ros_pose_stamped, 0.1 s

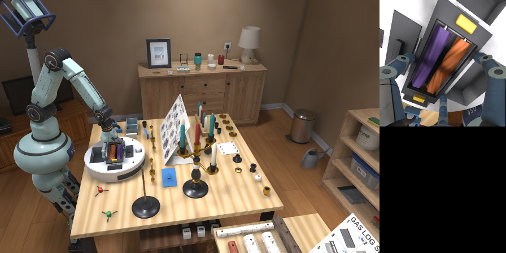R 376 -197 92, 5 0 -100, -100 2 -5, 128, tips 0 -68 147, 63 38 146, -63 38 146. Base. Camera 557 -1543 1080, 17 83 -53, 98 -19 2
pose: {position: {x: 0.3761, y: -0.1969, z: 0.0919}, orientation: {x: -0.700, y: 0.713, z: -0.018, w: 0.020}}
gripper: {position: 0.1279}
thumb: {thumb_x: 0.0000, thumb_y: -0.0683, thumb_z: 0.1466}
index: {index_x: 0.0626, index_y: 0.0381, index_z: 0.1461}
middle: {middle_x: -0.0634, middle_y: 0.0385, middle_z: 0.1461}
base: {forward: 0.0000, left: 0.0000, turn_left: 0.000}

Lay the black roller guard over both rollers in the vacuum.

pose: {position: {x: 0.3762, y: -0.1969, z: 0.0899}, orientation: {x: -0.700, y: 0.713, z: -0.020, w: 0.024}}
gripper: {position: 0.1130}
thumb: {thumb_x: 0.0000, thumb_y: -0.0634, thumb_z: 0.1472}
index: {index_x: 0.0619, index_y: 0.0358, index_z: 0.1465}
middle: {middle_x: -0.0626, middle_y: 0.0361, middle_z: 0.1466}
base: {forward: -0.0002, left: 0.0000, turn_left: 0.000}
